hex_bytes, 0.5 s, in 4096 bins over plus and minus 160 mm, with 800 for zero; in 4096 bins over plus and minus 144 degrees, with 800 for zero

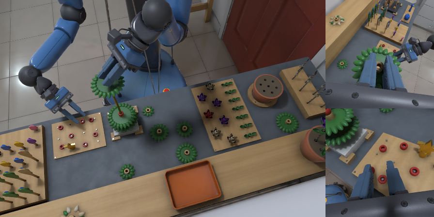R -342 832 368, 65 60 -46, -58 0 -82, 28. L -170 554 363, -67 60 -44, -55 0 84, 18. Base. Camera 883, -2 90 44, 100 2 0

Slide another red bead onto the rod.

70D8058BC800800800FFF6C37FF8EB800800800FFF800800800
